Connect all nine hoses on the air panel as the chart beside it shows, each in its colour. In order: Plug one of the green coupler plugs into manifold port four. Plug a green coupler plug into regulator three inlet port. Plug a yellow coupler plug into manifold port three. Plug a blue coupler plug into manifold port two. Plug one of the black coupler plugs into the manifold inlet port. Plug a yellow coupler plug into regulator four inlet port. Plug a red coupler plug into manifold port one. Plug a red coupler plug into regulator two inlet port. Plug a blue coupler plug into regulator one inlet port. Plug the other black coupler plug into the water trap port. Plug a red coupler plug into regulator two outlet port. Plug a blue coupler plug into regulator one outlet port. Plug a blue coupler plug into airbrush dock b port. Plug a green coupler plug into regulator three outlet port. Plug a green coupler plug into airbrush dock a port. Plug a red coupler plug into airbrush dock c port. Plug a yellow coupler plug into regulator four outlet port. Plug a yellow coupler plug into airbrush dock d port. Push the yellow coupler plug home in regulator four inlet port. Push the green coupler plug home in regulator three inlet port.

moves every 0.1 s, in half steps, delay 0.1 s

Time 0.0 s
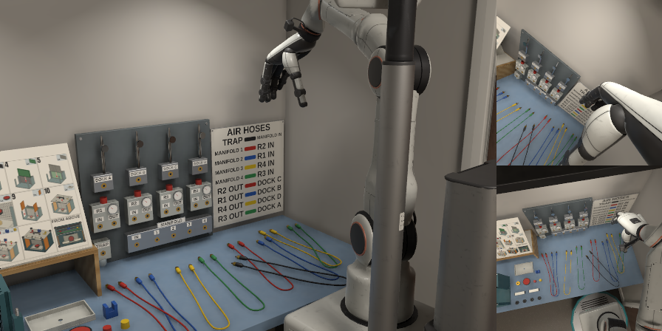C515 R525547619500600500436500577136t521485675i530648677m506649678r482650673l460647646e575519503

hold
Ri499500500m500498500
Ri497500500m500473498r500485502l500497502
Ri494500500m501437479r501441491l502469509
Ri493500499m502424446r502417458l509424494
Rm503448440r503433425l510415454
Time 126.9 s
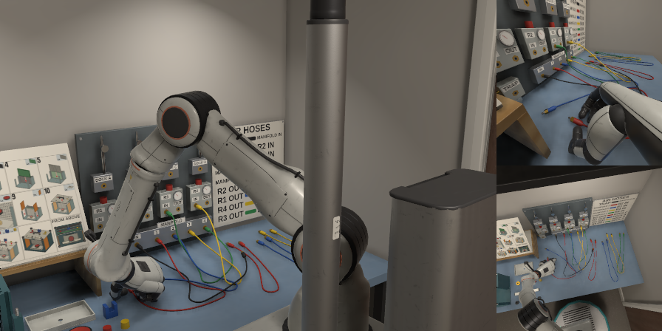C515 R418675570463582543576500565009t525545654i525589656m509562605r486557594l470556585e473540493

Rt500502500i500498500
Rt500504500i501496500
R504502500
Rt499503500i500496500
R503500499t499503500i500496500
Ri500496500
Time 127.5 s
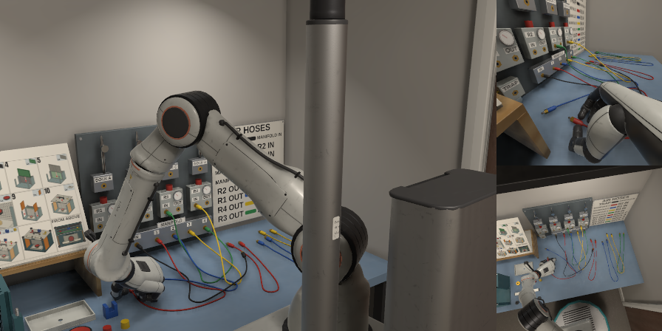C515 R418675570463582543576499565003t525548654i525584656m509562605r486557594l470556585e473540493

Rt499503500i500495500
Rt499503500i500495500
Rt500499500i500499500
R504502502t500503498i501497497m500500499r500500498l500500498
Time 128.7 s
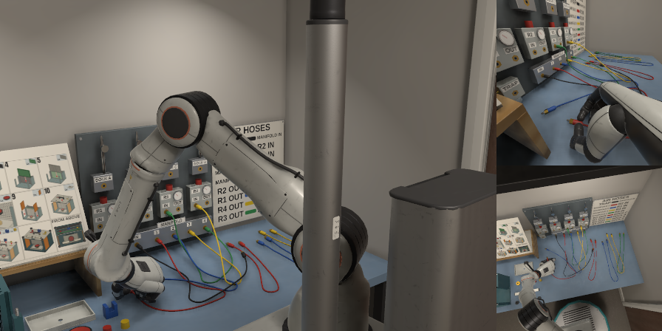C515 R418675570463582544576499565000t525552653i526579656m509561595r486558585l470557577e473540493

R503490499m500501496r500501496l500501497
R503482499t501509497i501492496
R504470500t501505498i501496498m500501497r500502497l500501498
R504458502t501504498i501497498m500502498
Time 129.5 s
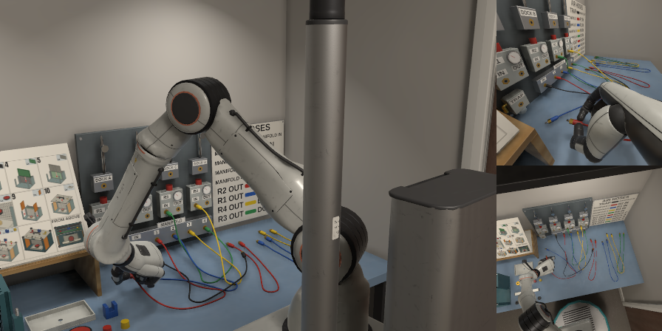C515 R418661572463582544576500565000t525552654i526579656m509564589r485561579l469559572e480531491

R510444586498508499500t501505498i500495498
R513448593495512498500
R510452594495512498500
R506458588496510498500
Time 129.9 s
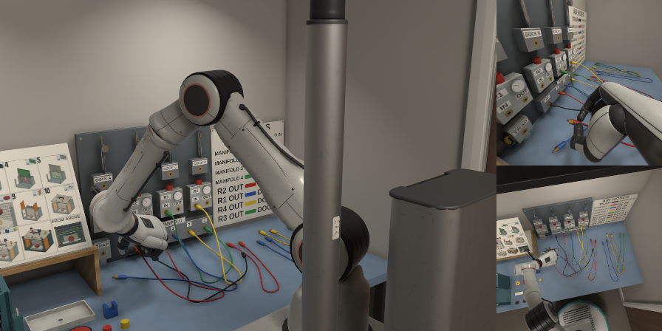C515 R420651588466584543579500561000t525552654i526579656m509564589r485561579l469559572e484530496

R501464575501506498500t501507497i501494497
R498470567t501508497i501492497
R496478553t502509496i502491496
R495484541t501508496i501492496
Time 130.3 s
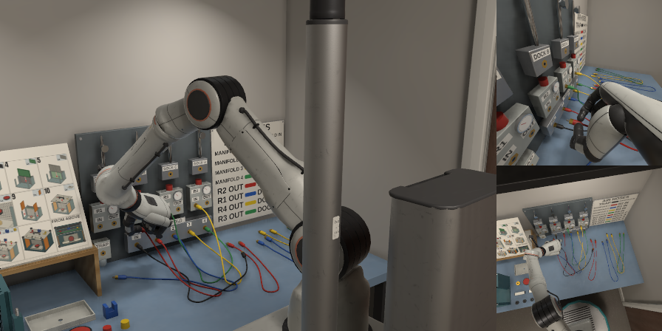C515 R421643607470585543582500557000t525552654i526579657m509564589r485561579l469559572e485535504

R492490532t501507497i501494497
R493494521t501505498i501496498
R496498509
hold
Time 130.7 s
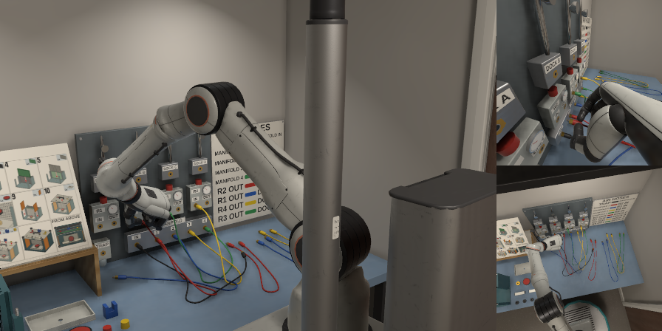C515 R419642613470585543582500557000t525552654i526579657m509564589r485561579l469559572e484537507

hold
R503496499
hold
hold
R497500503498502499500
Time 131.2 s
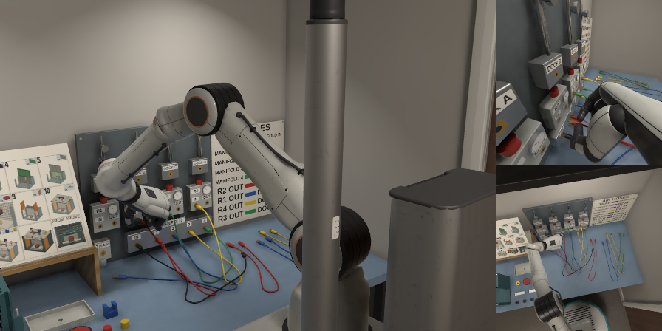C515 R419642614469585544582500557000t525552655i526579657m509564589r485561579l469559572e484537507

R490502508
R489502510498502499500
R491500509498504499500
R494496508498504499500
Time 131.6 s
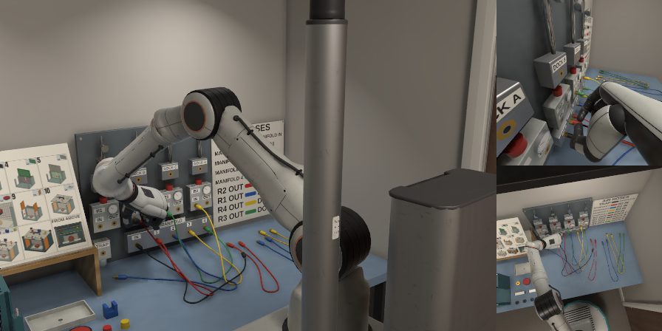C515 R417642615471585543583500556000t525552655i526579657m509564589r485561579l469559572e481541509

R496498505496502498500
R498498505
R499498506
R499498506
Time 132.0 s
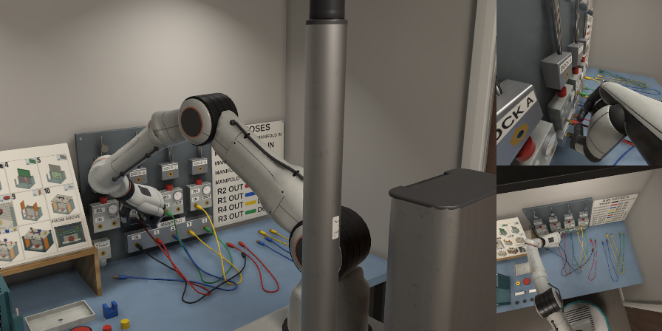C515 R415642617472587542584500555000t525552655i526579657m509564589r485561579l469559572e480543510

R498496504
R499498502i501495497
Rt502507497i501494497
Rt502508496i501493496
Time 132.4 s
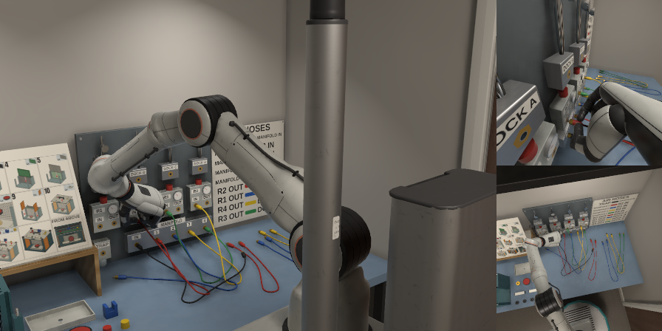C515 R415642617472587542584500555000t525552654i526579657m509564589r485561579l469559572e480544510

Rt502509496i501491496
Rt503510495i502490495
R502496501t502512494i502489494
Rt503514493i503487492
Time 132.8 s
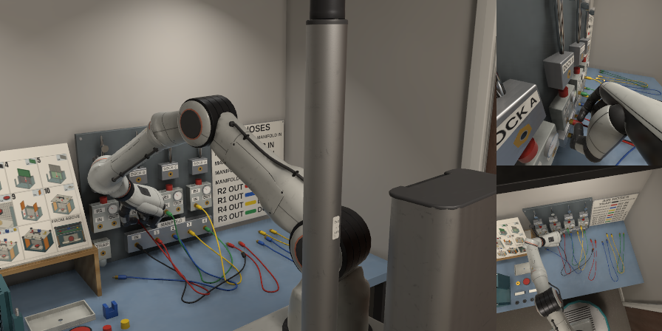C515 R415643617472587542584500555000t525552654i526579657m509564589r485561579l469559572e480544510

Rt503518491i503484490
R499496502i504483489
Rt504520490i504482489
R499494502
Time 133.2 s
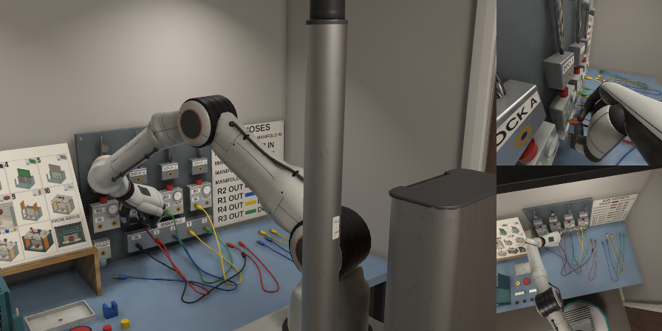C515 R415642618472587542584500555000t524552654i526579657m509564589r485561579l469559572e480544510

hold
R498496504
R495496506
R494496508
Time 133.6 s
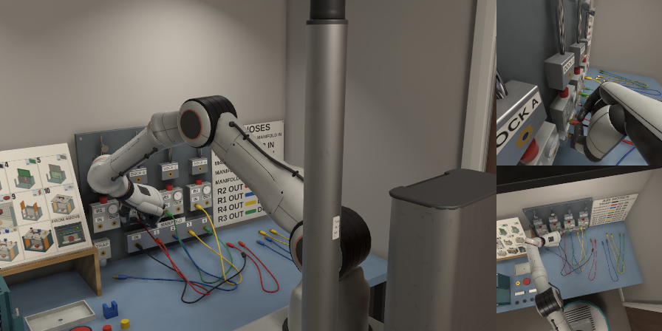C515 R415642618473587542584500555000t524553655i526579657m509564589r485561579l469559572e480545510

R494494508
R493494510
R492496514
R492496514
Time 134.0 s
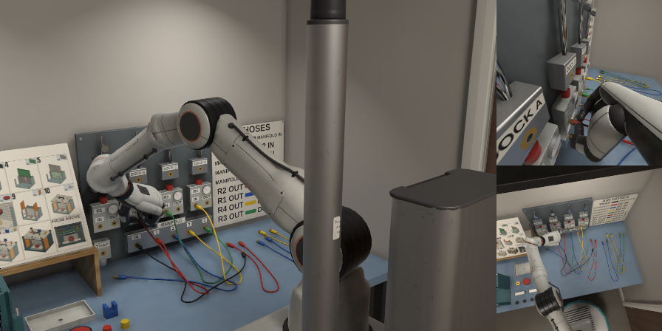C515 R414642619473587542584500555000t523553654i526579657m509564589r485561579l469559572e479546511

hold
hold
hold
R498494504
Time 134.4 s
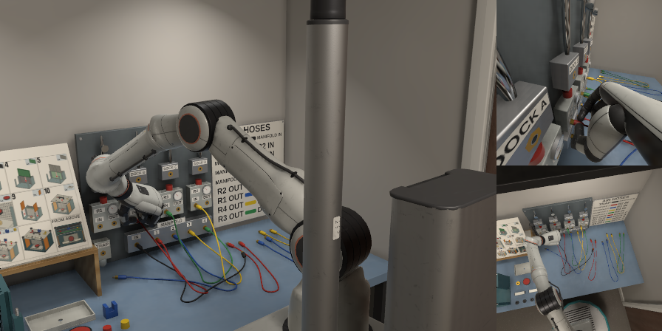C515 R414643619473587542584500555000t523553654i526579657m509564589r485561579l469559572e479547511

R500494500
R501494498
R504494495
hold
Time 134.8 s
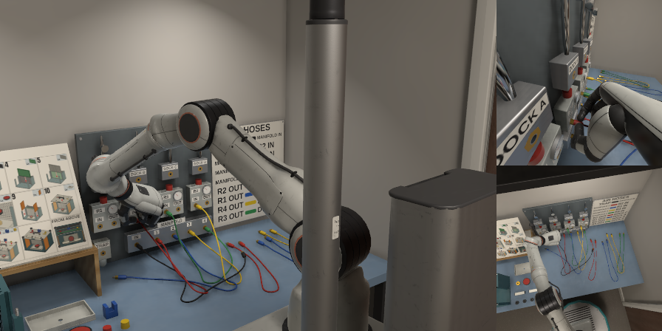C515 R414642619472586542584500555000t524553655i526579657m509564589r485561579l469559572e479546511

hold
hold
R503496497t503510495i502490495
Rt499500500i500499500
Rt500499500i500501500
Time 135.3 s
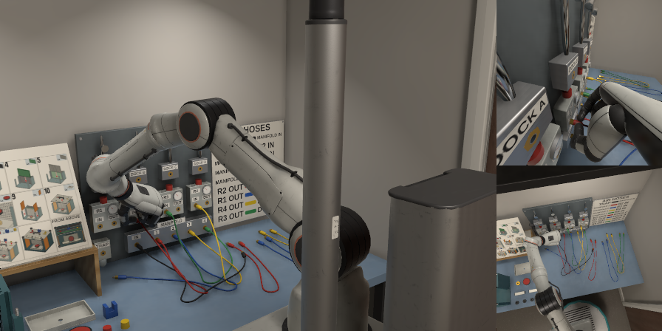C515 R414642619472587542584500555000t524553655i526579657m509564589r485561579l469559572e479545511

Rt500498500i500502500
Rt500497500i500503500
Rt500497500i499503500
Rt500493500i499508499m500498506r500498505l501498503
